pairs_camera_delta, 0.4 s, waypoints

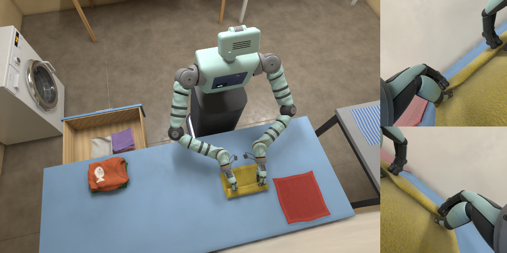R 252 350 1302, 25 80 55, 18 51 -84, 9, tips 13 29 104, 18 51 105, 3 51 105. L 398 323 1315, -3 85 52, -19 -51 84, 11, tips 13 -28 104, 18 -51 105, 3 -52 105. Base. Camera 2147, 0 -43 -90

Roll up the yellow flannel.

R: position x=-1 y=-5 z=-1 rotation rx=+14.2 ry=-3.2 rz=+1.0 grip=+13 thumb thumb_x=+0 thumb_y=-9 thumb_z=+0 index index_x=+0 index_y=+7 index_z=+0 middle middle_x=+0 middle_y=+6 middle_z=+0 | L: position x=-1 y=-4 z=+0 rotation rx=+14.0 ry=-2.7 rz=+1.6 grip=+13 thumb thumb_x=-1 thumb_y=+8 thumb_z=+0 index index_x=+0 index_y=-7 index_z=+0 middle middle_x=+0 middle_y=-6 middle_z=+0 | base forward=+0 left=+0 turn_left=+0.0
